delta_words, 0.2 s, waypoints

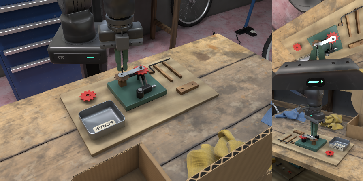R -42 388 564, 0 100 0, 98 0 18, 6. Camera 491, 0 65 76, 100 0 0

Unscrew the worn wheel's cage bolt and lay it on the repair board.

R right 22 up 12 near 1 cw 10 close 6
